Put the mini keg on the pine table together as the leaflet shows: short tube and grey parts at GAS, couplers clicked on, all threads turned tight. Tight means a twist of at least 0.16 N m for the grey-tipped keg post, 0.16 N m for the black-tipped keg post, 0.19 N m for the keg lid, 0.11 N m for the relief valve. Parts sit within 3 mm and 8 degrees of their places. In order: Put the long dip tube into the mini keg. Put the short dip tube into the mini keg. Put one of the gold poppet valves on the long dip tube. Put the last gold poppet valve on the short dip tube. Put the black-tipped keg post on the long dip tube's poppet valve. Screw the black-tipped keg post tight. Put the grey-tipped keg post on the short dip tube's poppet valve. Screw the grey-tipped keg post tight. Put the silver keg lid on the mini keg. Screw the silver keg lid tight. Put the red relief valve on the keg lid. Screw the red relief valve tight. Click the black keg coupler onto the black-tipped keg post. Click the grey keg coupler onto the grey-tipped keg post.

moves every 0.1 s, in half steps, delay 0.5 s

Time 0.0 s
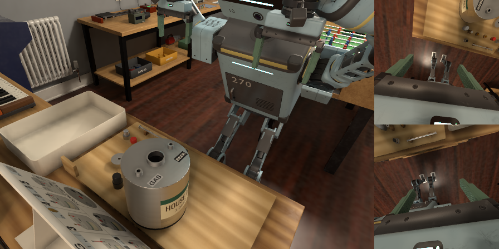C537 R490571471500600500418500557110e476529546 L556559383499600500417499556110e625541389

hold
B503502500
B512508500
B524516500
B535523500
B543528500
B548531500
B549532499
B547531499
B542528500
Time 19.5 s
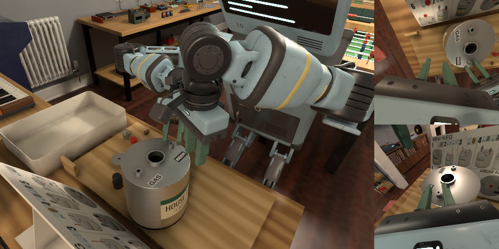C537 R493606367492532406400500508026e445592475 L508586338501600500449500586030e579555353

hold
hold
hold
hold
hold
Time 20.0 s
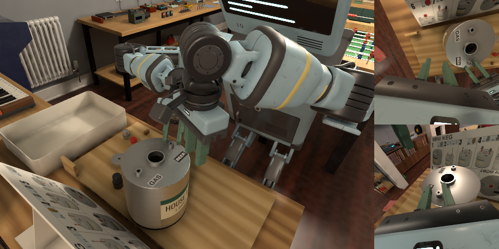C537 R493606367492532406400500508026e445592475 L508586338501600500449500586030e579555353

hold
hold
hold
hold
hold
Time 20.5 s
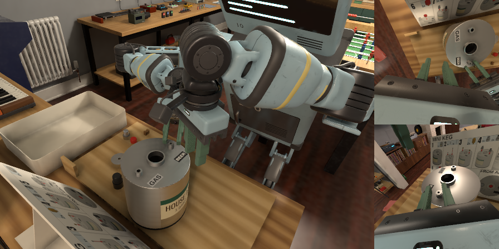C537 R493606367492532406400500508026e445592475 L508586338501600500449500586030e579555353

R500490516512500498500 L523502499
R501486536523500499504 L550506497500498500500
R504496554533500499500 L580508493501496502500
R504520567543500498500 L597510494501494502500e610492436
R501552567554500496500 L608512495500490500500
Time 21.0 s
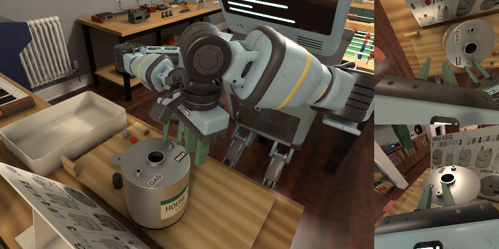C537 R493606367492532406400500508026e445592475 L508586338501600500449500586030e579555353

R503580560566500494500 L611512495500488500500
R503596553571500495500 L611512492502488499500
R502598548568500497500e503492453 L609512492502488499500
R502588543558500498500e502498456 L600510494502488499500e601508483
R500572537547500497500e502504462 L588508496502490499500e589506491
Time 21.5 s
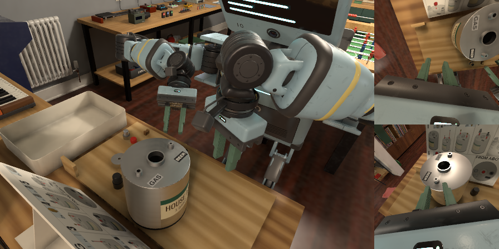C537 R494608381494561421400500508030e446582480 L528588336500600500445500583030e604553338

R499550524531500497500 L564506498500494500500
R500534516520500499500 L540506498
R501516507 L519500497
hold
L500500500
